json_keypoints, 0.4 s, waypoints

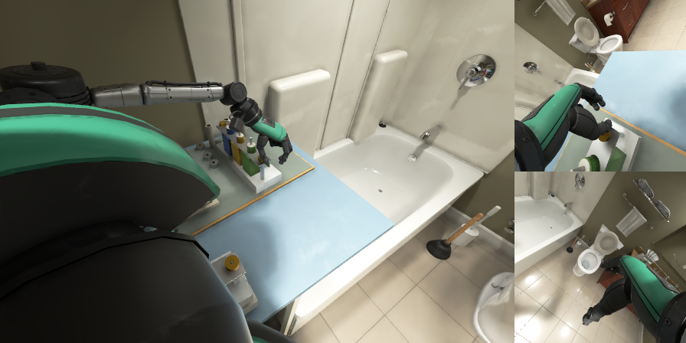R 423 -421 512, 0 0 -100, 100 0 0, 96, tips 15 -12 123, 21 106 124, 4 106 125, -13 107 122, -28 104 102. L 412 411 149, 1 1 -100, -74 68 0, 30, tips 21 -27 124, 24 -73 125, 6 -73 125, -10 -40 66, -22 -39 59. Base. Head 50 42. Camera 68 63 555, 46 57 -69, 76 -65 -3
{"right": {"points": [422.8, -420.8, 631.9, 364.6, -420.7, 512.1, 480.6, -420.6, 511.8], "thumb": [14.9, -12.0, 123.1], "index": [21.1, 105.6, 124.2], "middle": [3.9, 106.3, 125.3], "ring": [-12.6, 106.7, 121.6], "little": [-28.2, 104.4, 102.2]}, "left": {"points": [411.2, 409.8, 268.7, 393.6, 427.6, 148.7, 430.7, 393.5, 148.7], "thumb": [20.6, -27.3, 123.8], "index": [24.2, -72.8, 125.4], "middle": [6.0, -72.6, 125.4], "ring": [-9.8, -40.4, 65.7], "little": [-21.6, -39.4, 59.5]}, "base": [0.0, 0.0, 0.000], "head": [0.866, 0.735]}

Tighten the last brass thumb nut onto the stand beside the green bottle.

{"right": {"points": [423.5, -420.1, 632.0, 365.2, -420.1, 512.1, 481.2, -420.0, 511.8]}, "left": {"points": [403.5, 424.3, 267.7, 382.7, 444.8, 147.7, 425.9, 405.1, 147.8], "thumb": [15.9, -18.8, 124.7], "index": [24.2, -72.9, 125.4], "middle": [6.0, -72.7, 125.4], "ring": [-9.9, -40.4, 65.7], "little": [-21.6, -38.7, 59.4]}, "base": [0.3, 0.2, -0.001], "head": [0.864, 0.733]}
